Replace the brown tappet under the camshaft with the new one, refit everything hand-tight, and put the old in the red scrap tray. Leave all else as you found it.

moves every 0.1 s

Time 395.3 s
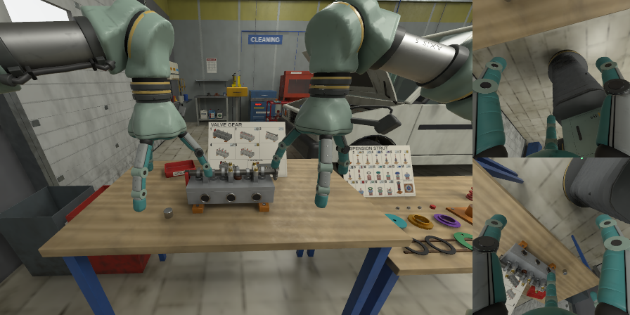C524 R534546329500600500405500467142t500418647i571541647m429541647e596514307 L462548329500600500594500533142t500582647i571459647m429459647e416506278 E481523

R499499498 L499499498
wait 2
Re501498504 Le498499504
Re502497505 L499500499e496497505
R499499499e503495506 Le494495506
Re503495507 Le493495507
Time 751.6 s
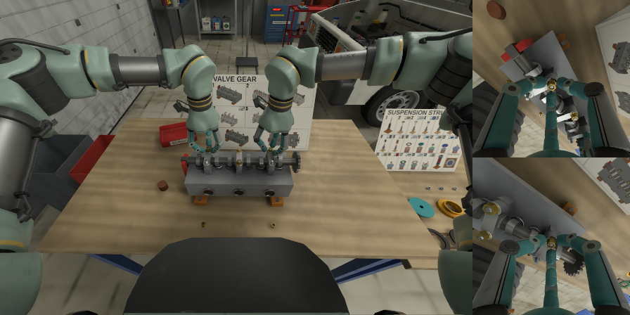C548 R524603349500600500599500516021t500482647i516510647m484509647e584528315 L474603350500600500493500600021t500519646i516491647m484491646e412535316 E500548

R500499499501430500500 L500499498500430500500
R500499499500430500500 L500498499500431500500
R500498498500431500500 L500499498500431500500
R499498499500431500500 L500499499500431500500
R500498499500431500500 L500499499500431500500
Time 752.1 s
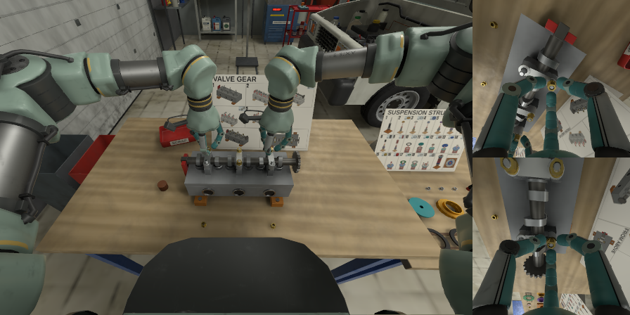C548 R524603349500600500536500593021t500482647i516510647m484509647e583526314 L474603350500600500410500544021t500519646i516491647m484491646e411540317 E500548

R500499499500434500500 L500499499500435500500
R500499498500454500500 L500499499500454500500
R500499498500476500500 L499499498500476500500
hold
hold
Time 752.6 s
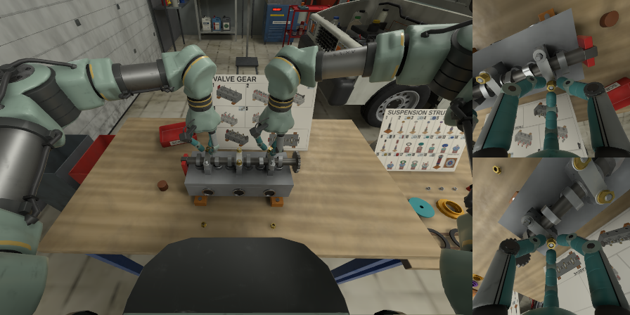C548 R524603349500600500475500597021t500482647i516510647m484509647e583525314 L474603350500600500401500484021t500519646i516491647m484491646e411543317 E500548

hold
R500498499500495500500t500505500i497498500m505497500 L501499499500494500500t500497500i496502500m503502500
R500498499500492500500t500506500i496497500 L501499499500491500500t500496500m504502500
R500499499500500500500t500506500m506497499 L501499499500499500500i496502500m504502500
R500499499500514500500t500506500i496497500m506497499 L500498499500514500500t500496500i495503500m504502500
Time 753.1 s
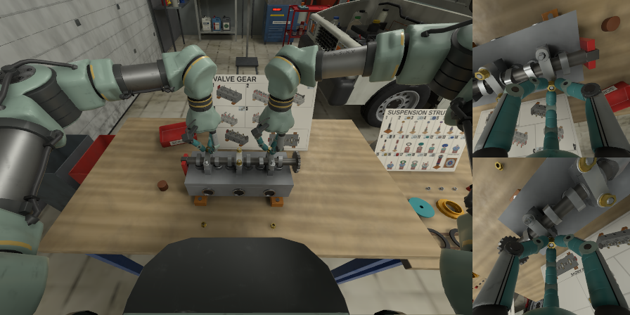C548 R524603349500600500472500596011t500487647i513507647m488507647e583525314 L474603350500600500402500480013t500515646i512493647m487493647e411543318 E500548

R500499499500532500500t500501499i495498500m501499499 L500498499500531500500t500496500m504503500
R499499499500545500500t500500499i498499500 L500499499500545500500i495503500m501500500
R499499499500556500500t500506497i495498497m506496497 L500499499500556500500t500498499i496502498m505502498
R500499499500562500500t500510496i492496495m510493495 L500499499500562500500t500494496i492505494m510504494
R500499499500566500500t500511495i491495494m512492493 L500499499500566500500t500491495i488508492m514507492
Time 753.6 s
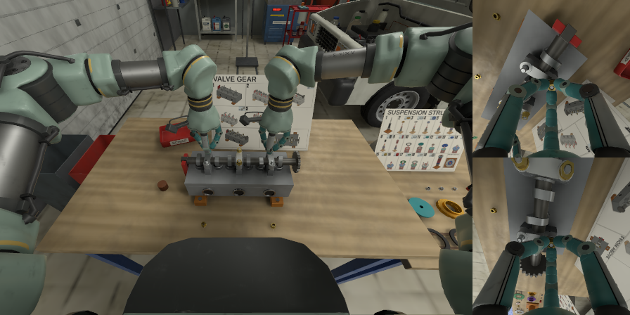C548 R524603349500600500544500590009t500488647i511506646m489507647e583527314 L474603350500600500414500551009t500513646i510494647m489494647e412540317 E500548

R500499499500567500500t500511495i490494494m513492493e499503501 L500499499500567500500i488508492
R500499499501567500500t500511495i488494494m513491492 L500498499501567500500m512506493
R500499499501567500500i489494494 L500498499501567500500i488507493
R500499499500567500500 L500498499500567500500
R500499499500567500500i489494493 L500498499500567500500
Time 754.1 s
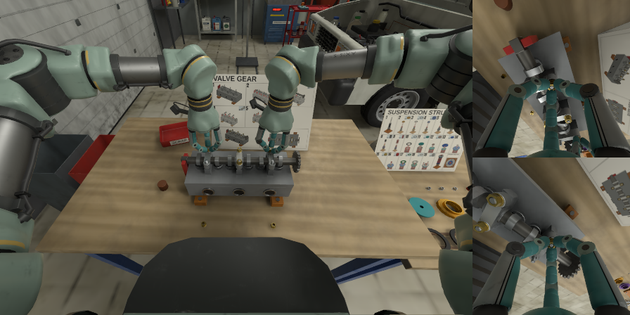C548 R524603350500600500599500511008t500489647i511506646m490507647e584527315 L474603350500600500497500600008t500513646i510495647m489494646e412535317 E500548

R500499499500567500500 L500499499500567500500
R500499499500567500500 L501499499500568500500
R500499499500567500500 L501498499500568500500
R500499499500567500500 L501498499500567500500
R500499499500567500500 L501498499500567500500
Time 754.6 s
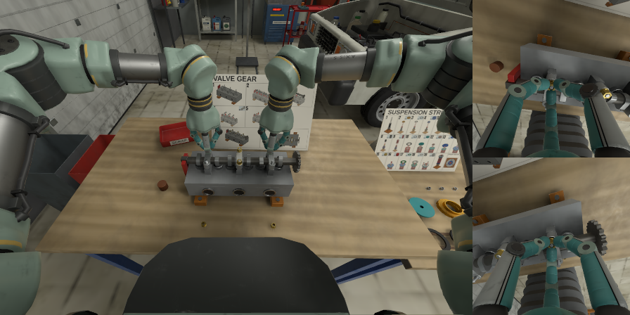C548 R524603350500600500562500422008t500489647i511506646m490507647e584530315 L474603350500600500583500556008t500513646i510494647m490494646e413532316 E500548

R500499498500567500500 L501498498500567500500
R500499498500567500500 L501498498500568500500
R500499498500568500500 L500499498500567500500
R500499498500568500500 L500499498500567500500
R500499498500567500500i487494493m512489492 L500498498500567500500
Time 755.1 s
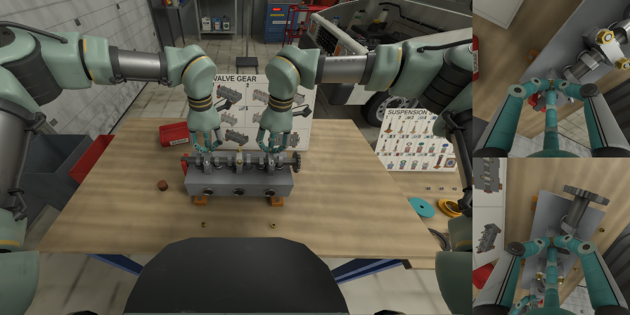C548 R524603349500600500467500406008t500489647i511506646m490507647e585533315 L474603350500600500591500459008t500512646i510494647m489494646e414529315 E500548

R500499498500567500500 L500498498500568500500
R500499498500567500500 L500498498500568500500
R500499498500567500500 L500499498500567500500
R499499498500567500500 L500499498500567500500
R499499499500567500500 L500499498500567500500
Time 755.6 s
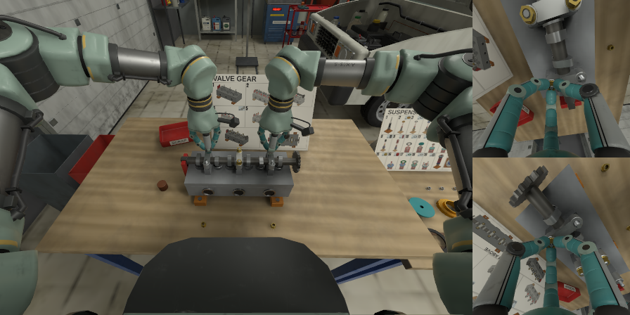C548 R524603349500600500403500477008t500489647i511506646m489506647e586537316 L474603350500600500514500401008t500512646i510494647m489494646e415527315 E500548

R499499499500564500500 L500498498500564500500
R499499499500545500500e498505502 L500498498500545500500
hold
R500498499500507500500 L500499498500507500500
Rt500509495i491495495m511492493
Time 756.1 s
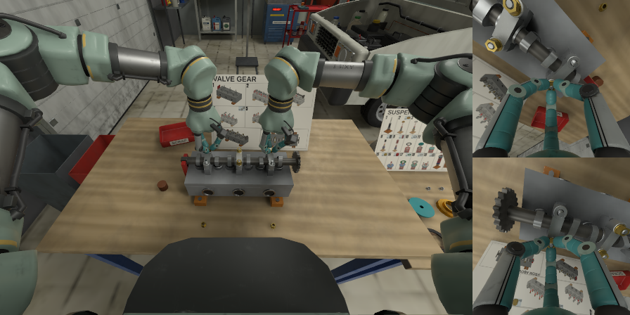C548 R524603349500600500404500527008t500488647i511506646m489506647e586539316 L474603350500600500465500406008t500512646i510494647m489494646e415526315 E500548

Rt500510494i490494494m512492492
Rt500507497i494496497m508494496 Lt500494497i491506494m509505495
R500499499500497500500t500502499i498499499m503498499 L499498498500497500500t500498499i497502498m503502498
R500499499500493500500t500499500i500501500m499500500 L499498498500493500500t500501500i501500500m499500500
R500499499500484500500t500498500i501501500m498501500 L499498499500484500500t500502500i502499500m498499500
R499499499500474500500t500497500i502502500m497502500 L500499499500474500500t500504500i502499500m497499500
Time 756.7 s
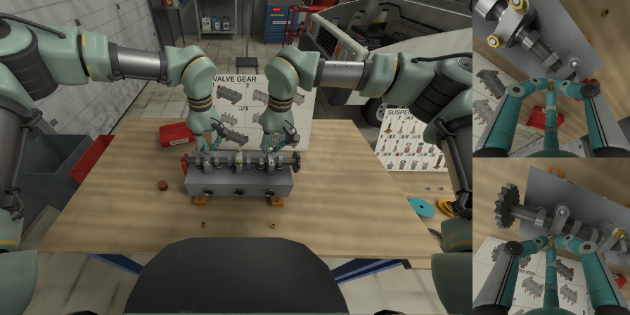C548 R524603350500600500401500516012t500486647i512507647m488507647e586539316 L474603350500600500476500403012t500514646i512493647m487492647e415526315 E500548

R499499498500458500500t500496500i503502500m496502500 L500499499500458500500t500504500i503499500m497499500
R500499498500445500500t500495500i505503500m496502500 L500499499500444500500t500502500i502499500
R500499498500435500500t500497500i503501500 L500499499500435500500t500501500i503498500m498499500
R500498499500432500500 L500499499500432500500
R499498499500431500500 L500499499500431500500t500501501
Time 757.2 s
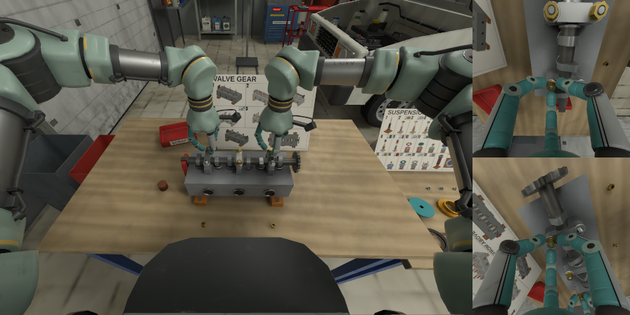C548 R524603350500600500424500435021t500481647i516509647m484509647e586535316 L474603350500600500558500419019t500517646i515491647m484491647e415528315 E500548

R500499499500431500500 L499499499500431500500
R500499499500431500500 L499498499500431500500
R500498499500431500500 L500498499501431500500
R500498498500431500500 L500499498500431500500
R500499498500431500500 L500499498500431500500
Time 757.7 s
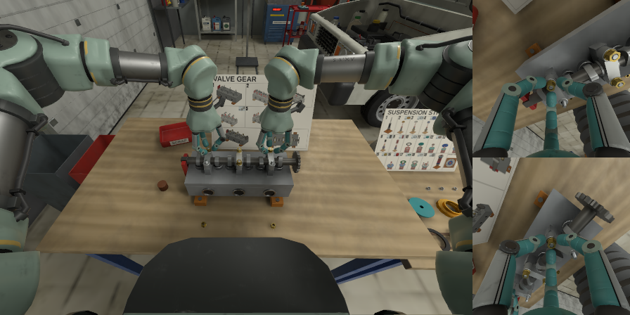C548 R524603349500600500517500401021t500481647i516509647m484509647e585532315 L474603350500600500600500509020t500518647i516491647m484491647e414530316 E500548

R500499498500430500500 L500499498500431499500
R500499499500430500500 L500499499501430500500
R500499499500431500500 L499499499500430500500
R500498499500431501500 L500499499500431500500
R500498499500431501500 L500499498500431500500
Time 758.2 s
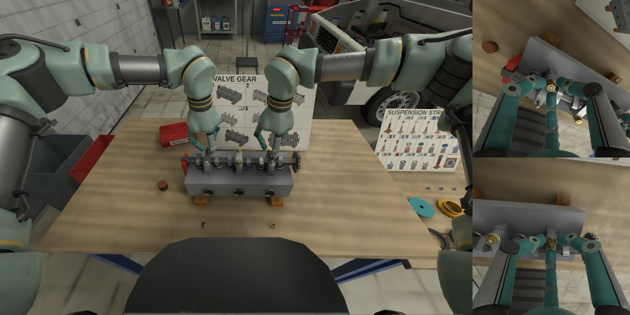C548 R524603349500600500594500465021t500481647i516509647m484509647e584529315 L474603350500600500543500590020t500518647i516491647m484491647e413533316 E500548

R500498499500431500500 L500498498500431500500
R500499499501431500500 L500498498500431500500
R500499499501431500500 L500499499500431500500
R500499498500431500500 L500499499500431500500
R500499498500430500500 L500499499500431500500
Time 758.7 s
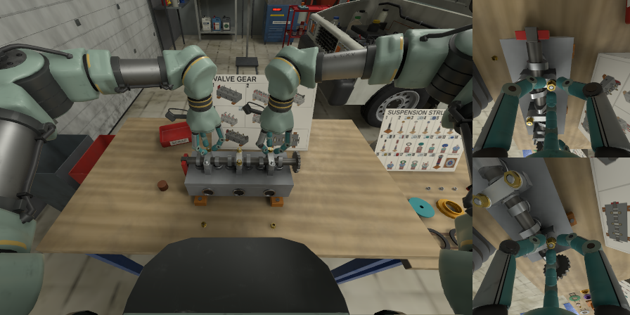C548 R524603349500600500578500563021t500481647i516509647m484509647e583527314 L474603350500600500444500583020t500518647i516491647m484491647e412537317 E500548

R500498498500430500500 L500499499500431500500
R500499499500431500500 L500499499500430500500
R500499499500431500500 L500499499500430500500
R500499499500435500500 L500499498500434500500
R500498499500454500500 L500499499500454500500
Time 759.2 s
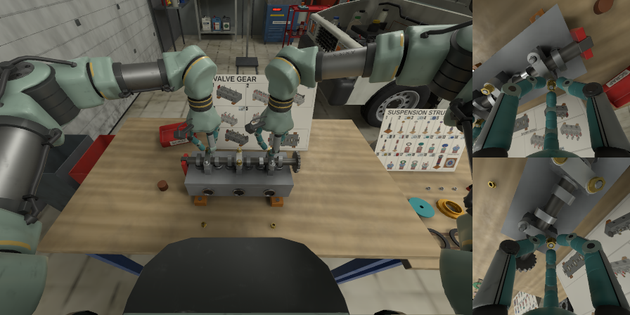C548 R524603349500600500488500599021t500481647i516509647m484509647e583526314 L474603350500600500400500496020t500518647i516491647m484491647e412542317 E500548

R500498499500476500500 L500499498500476500500
hold
hold
R500499498
R500499498500499500500t500506499i497498500m505498499 L500498499500500500500t500495500i496502500m504502500
R500499498500496500500i496498500m506497499 L499499499500495500500t500494500i495503500
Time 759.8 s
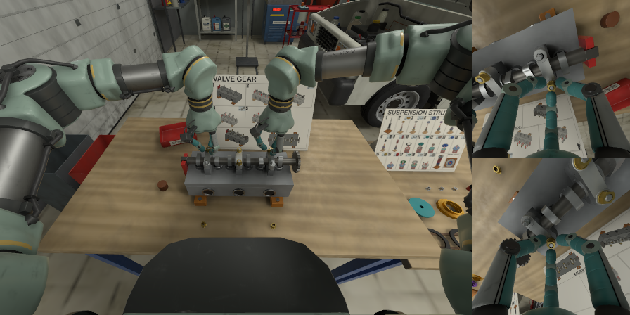C548 R524603349500600500475500597017t500484647i515509647m486508647e583525314 L474603350500600500401500483017t500516647i514492647m485492647e411543318 E500548

R500500499500494500500t500506500i496498500 L499499499500491500500t500494500m504502500
R500500499501501500500t500505500i496498500m504498500 L499500499500499500500t500494500i495503500m505502500
R500500499501514500500t500499500i496498500m500501500 L500499499500513500500t500500499i495503500m505502500
R500499499500531500500i496497500 L500499499500531500500t500495497i494503497m505503497
R500499499500545500500t500506497i495497497m506496497 L500500499500545500500t500487492i485509489m515509490
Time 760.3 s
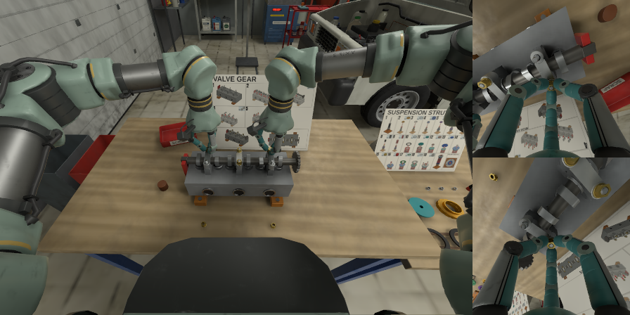C548 R524603350500600500493500600012t500486647i512506648m488508647e583526314 L474603350500600500400500499009t500512647i510493647m488494647e411542318 E500548

R500499499500555500500t500515493i486493491m515490491 L500500499500555500500t500479488i477514481m524513482
R500499499500560500500t500519491i481491487m520488488 L500499499501560500500t500478487i475516480m526514481
R500499499500562500500t500519490i479490486m521487486 L500498499501563500500t500479488
R500499499500563500500t500520489i478488484m523486484 L500498499500564500500
R500499499500563500500t500521487i476486481m525484481 L501498499500564500500
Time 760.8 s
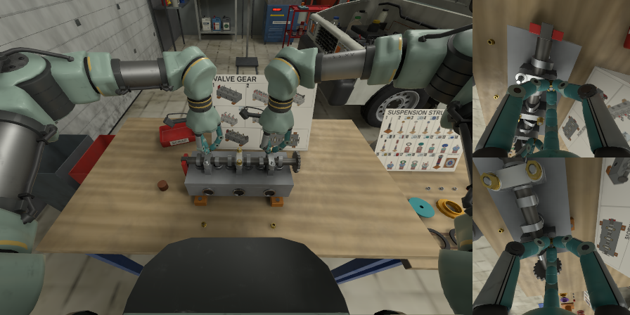C548 R524603349500600500574500568007t500489646i510506646m490507646e583527315 L474604350500600500438500578007t500511646i509494646m489494646e412538317 E500548

R500499499500563500500e499502501 L501498499500564500500
R500498499500563500500i476487482 L501498498500564500500
R500498499500564500500t500521488 L500498498500564500500
R500498499501564500500 L500498498500564500500
R500498498501563500500 L500498498500564500500
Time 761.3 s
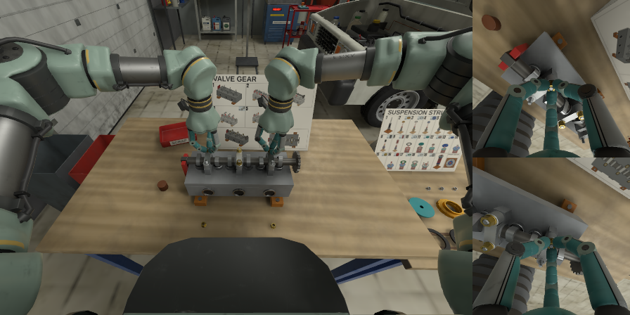C548 R524603349500600500598500479007t500489646i510506646m490507646e584528314 L474604350500600500529500596007t500511646i509494646m489494646e412534316 E500548

R500499498500563500500 L500498498500564500500
R500499498500563500500 L500498498500564500500
R500499498500564500500 L500498498501564500500
R500498498500563500500 L500498498501564500500
R500498498500563500500 L500498498500564500500i477516481m525513481
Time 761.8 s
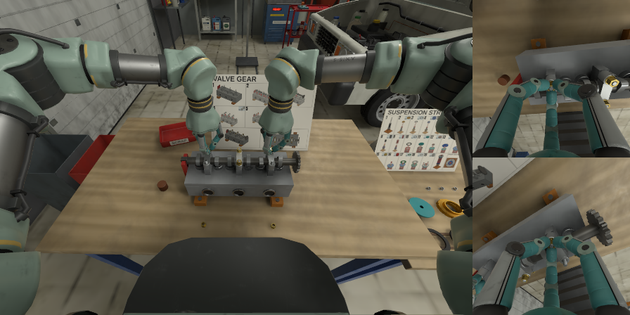C548 R524603349500600500540500408007t500489646i510506646m490506646e585531315 L474604350500600501595500531007t500511646i509494646m489494646e413531316 E500548

R500499498500563500500 L500498498500564500500
R500499498500564500500 L500498498500564500500
R499499498500564500500 L499498498500564500500
R499499498500563500500 L499498499500564500500
R499499498500562500500 L499498499500563500500
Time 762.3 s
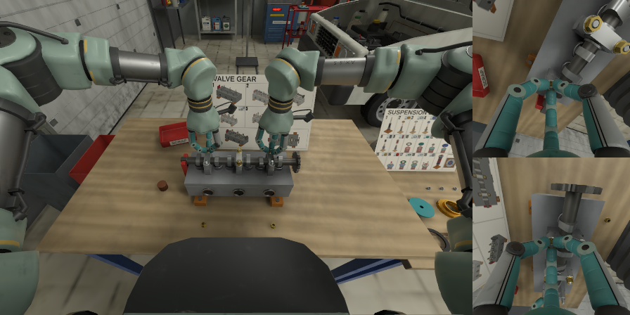C548 R524604349500600500449500414007t500489646i510506646m490506646e585534315 L474604350500600500580500440007t500511646i510494646m490494646e414529315 E500548

R499498499500558500500 L499498499500558500500
R499498499500552500500 L499498499501552500500
R499499499500544500500t500518489i479488485m522486483 L500498499501544500500
R499499499500538500500t500516491i482490488m519487487 L500498499500539500500
R499498499500532500500t500515492i483491489m518488488 L500498499500532500500
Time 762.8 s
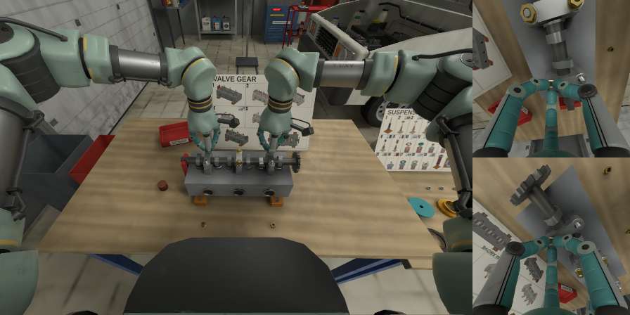C548 R524604350500600500405500469007t500489646i511505646m491507646e586537316 L474604350500600500521500402007t500511646i510494646m490495646e414528315 E500548

R499498499500527500500i482492489m517487488 L499498499500527500500
R500499498500521500500t500517491i479491487m519486486 L499498499500521500500
R499499498500515500500t500519489i476490484m521484484 L499498499500515500500
R499499498500509500500t500521487i474488482m523483481 L499498499500509500500i478518482
Rm523482481
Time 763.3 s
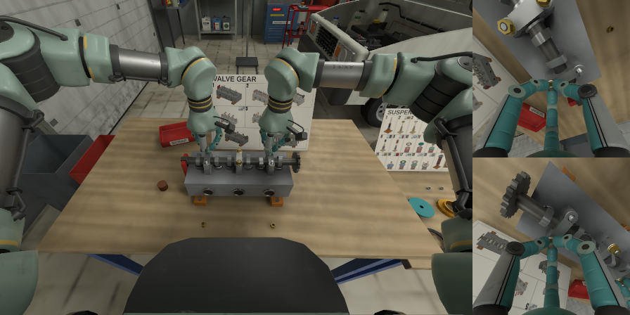C548 R524604349500600500400500493007t500489646i511505646m491507646e586538316 L474604350500600500496500400007t500511646i509493646m489496646e415527315 E500548

Ri474489482
Rt500521488 Lm527511482
hold
Rt500516491i479492487m518486487 Lt500484491i483514487m521508487
Rt500506497i493497496m506495496 L499498499501499500500t500494497i494505496m508503496
R499498498500499500500t500499500i501500500m499500500 Lt500501500i501500500m499500500
R499498499500498500500t500498500i502501500m498501500 L499498499500499500500t500502500i502499500m498499500
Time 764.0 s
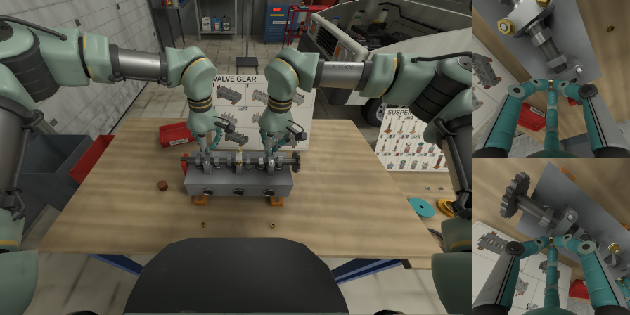C548 R524604349500600500400500494009t500488647i512505646m490508646e586538316 L474604350500600500496500400009t500512647i510493646m488495646e414527315 E500548

R499497499t500497500i503502500m498501500 L499497499500499500500t500503500i502499500m498499500
R500490499t500497500i503502500m497502500 L500490499t500503499i503498499m497498499
R500482498500498500500t500494499i504504500m495502500 L500482497500498500500t500506499i505498500m496497500
R500475493500492500500 L500475491500491500500t500505500i505498500m497497500
R501474486500482500500t500497500m496500500 L499473484500481500500m498497501
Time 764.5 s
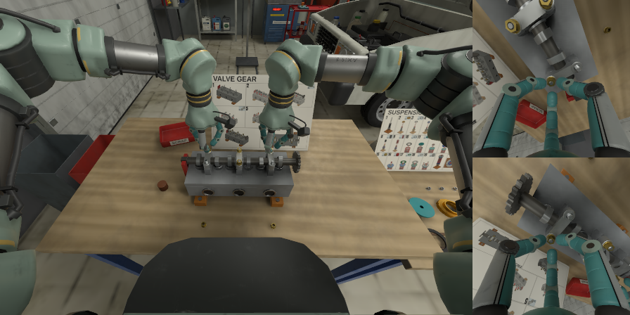C548 R524599349500600500401500490021t500481646i516509646m485510646e586535315 L474599349500600500499500400021t500519646i515490646m484492646e415524314 E500548

R501478477500467500500 L498478475500464500500
R501484471500453500500 L497485468500449500500
R501492468500444500500 L497493464500440500500
R501497467500440500500 L498498464500437500500
R501501467500440500500 L498503465499436500500
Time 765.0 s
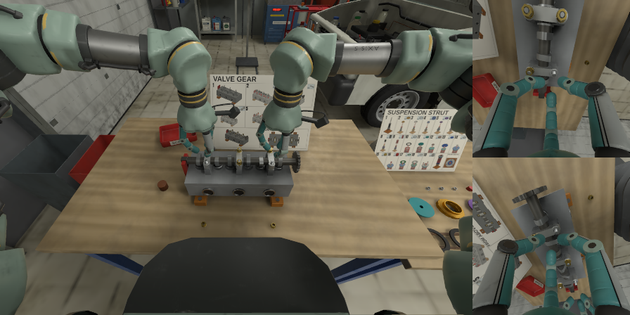C548 R524593338500600501428500430023t500480647i517510646m483510646e590529312 L473593337500600501565501424024t500520647i517490646m483491647e409520310 E500548

R501503467500440500500 L498506465499436500500
R501506468499440500500 L497510466500436500500
R501509469499440500500e505496496 L498512466500436500500
R501511470500440500500 L498514468500436499500
R501513470500440500500 L498516468500436499500e494516503
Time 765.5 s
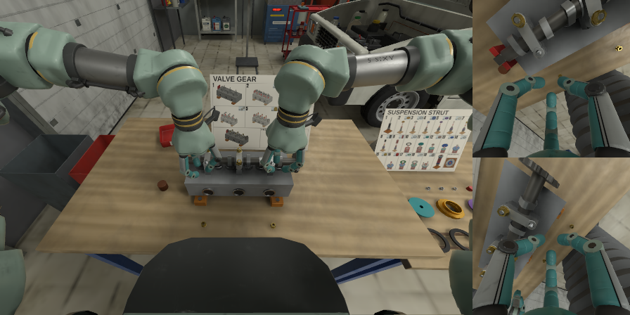C548 R525596325500600500511500401023t500480647i517510646m483510646e593527310 L472598323500600500600500509024t500520647i517490646m483491647e405525310 E500548

R501515471500439500500 L498519470500435500500e494517504
R501518472500438500500 L498522471500434500500
R501521473500438500500 L498525474500433500500
R501523475500437500500 L498527476500433500500
R501524477500437500500 L499529479499432500500
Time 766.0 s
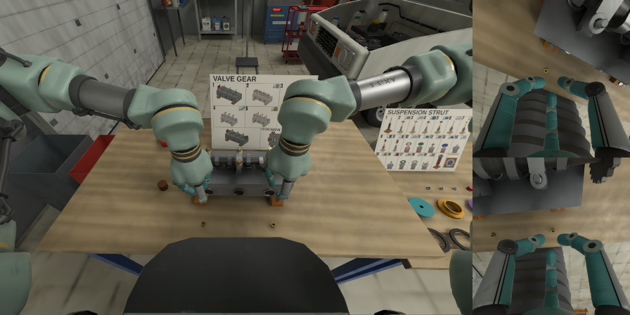C548 R525605313500600500586500449023t500480647i517510646m483510646e593528310 L472608311500600501547499588024t500520647i517490646m483491647e403534313 E500548

R501526479500437500500 L499531481500432499500
R501527482500437500500 L499533484500432499500
R500529484500437500500e490506507 L499534486500433500500
R500530486500437500500 L499534490500436500500
R500530489500437500500 L500534492500441500500
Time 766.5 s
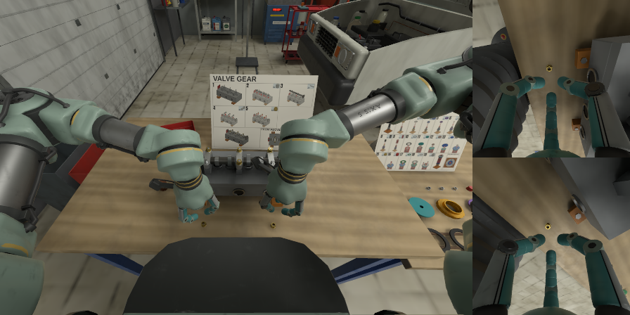C548 R526617306500600500591500541024t500480647i517510646m483510646e590531313 L471622305500600500451500587024t500520647i517490646m483491647e403553315 E500548

R500531491500440500500 L500532495500454500500
R500531493500445500500 L500528496500471500500
R501530495500457500500 L500519498500486500500
R501526497500473500500 L500510498
R500518498500487500500
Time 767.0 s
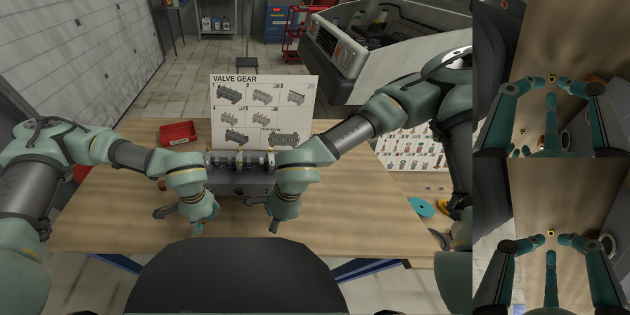C548 R526631303500600500539500592024t500480647i517510646m483510646e585536317 L471633303500600500419500558024t500520647i517490646m483491647e403566314 E500548

R500509498
L500499499
hold
hold
R500499499
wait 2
R501499499 L500499500
hold
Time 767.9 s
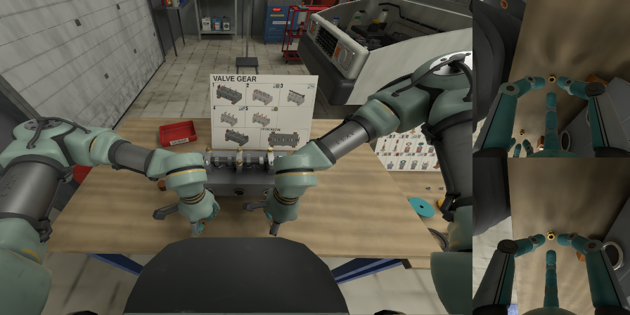C548 R526633303500600500535500593024t500480647i517510646m483510646e584538317 L471634304500600500419500558024t500520647i517490646m483491647e403566314 E500548

hold
R500499499
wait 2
R499504499501499500500 L500503499
R499511499501498500500 L500510499500499500500
R499517499500497500500 L500516499
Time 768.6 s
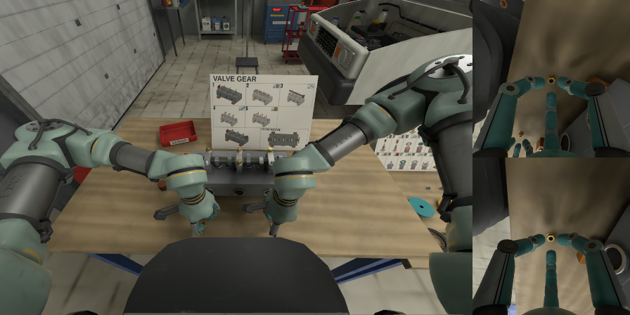C548 R526636303500600500534500594024t500480647i517510646m483510646e583539318 L471636304500600500418500558024t500520647i517490646m483491647e403567314 E500548

R500518499 L500518499
R500513499 L500514499
R500507498
hold
hold
